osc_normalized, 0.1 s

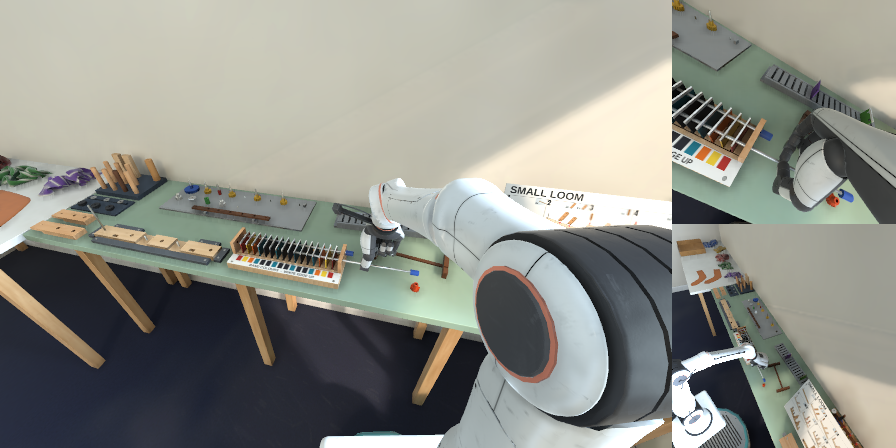R 568 63 52, -21 18 -96, 92 -29 -25, 0, tips 25 56 155, 27 75 157, 10 63 90, -14 61 80, -32 59 73. Camera 27 156 643, 78 -1 -62, -1 -100 0

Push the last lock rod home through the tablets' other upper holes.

[0.015, 0.040, -0.002, 0.000, 0.000, 0.000, 1.00, 0.000, 0.000, 0.000, 0.000, 0.000, 0.000, 0.000, 0.000, 0.000, 0.000, 0.000, 0.000, 0.000, 0.000, 0.000]
